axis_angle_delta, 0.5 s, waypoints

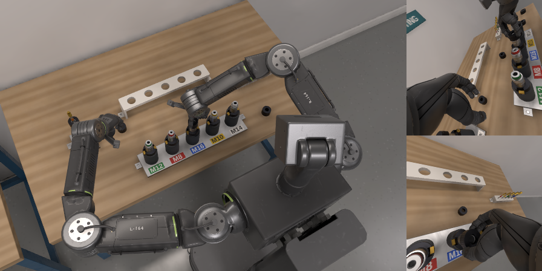R 465 45 154, -18 24 -95, 60 -75 -30, 33, tips 13 15 104, 20 60 105, 6 61 105, -9 36 47, -18 35 43. L 524 314 202, 0 0 -100, -70 71 0, 35, tips 12 -16 105, 20 -62 105, 6 -63 105, -8 -34 56, -18 -33 50. Base. Camera -79 367 1284, 38 -26 -89, -48 -87 5

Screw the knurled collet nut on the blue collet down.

right position: -0.2 0.1 0.0; rotation: -0.02 0.00 -1.00 34.6; gripper: 1.8; thumb: 0.4 1.5 -0.3; index: -0.1 -0.9 -0.2; middle: 0.0 -0.8 -0.2; ring: 0.1 -0.1 0.1; little: 0.0 0.0 0.0
left position: 0.0 0.0 0.0; gripper: 3.4; thumb: 0.0 0.0 0.0; index: 0.0 0.0 0.0; middle: 0.0 0.0 0.0; ring: 0.0 0.0 -0.1; little: 0.0 0.0 -0.1
base: 0.0 0.0 0.0
